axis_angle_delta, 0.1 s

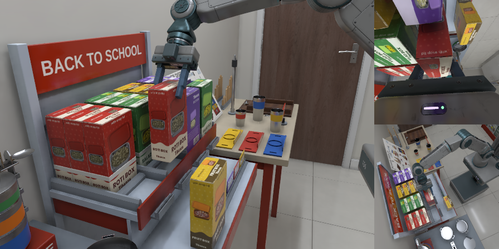R 701 122 299, 7 57 -82, -99 12 0, 54. Base. Camera 451 785 478, 27 -90 -35, -96 -28 -2

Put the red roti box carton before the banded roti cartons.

position: -3.9 0.8 0.2; rotation: -0.60 -0.08 0.79 0.3; gripper: 5.0
base: 0.0 0.0 0.0
